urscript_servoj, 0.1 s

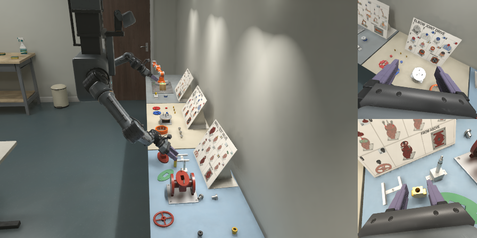R joints 45 38 -104 98 26 -69 -92, 495 -183 884, 73 -18 -66, -24 -97 0, 49. L joints -44 55 62 133 -68 -34 -72, 393 546 1209, 72 26 -64, 34 -94 0, 94. Torso joints 568. Base. Camera 283 -1692 1856, 13 90 -42, 99 -13 3
servoj([0.7884, 0.6712, -1.8157, 1.7098, 0.4461, -1.2042, -1.6039]) # right
rq_move(123) # right
servoj([-0.7626, 0.9569, 1.0904, 2.3239, -1.1895, -0.5878, -1.2621]) # left
rq_move(0) # left
set_torso([0.568])
set_base([0.000, 0.000, 0.0000])

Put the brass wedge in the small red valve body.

rq_move(231) # right
set_base([0.000, 0.000, 0.0002])
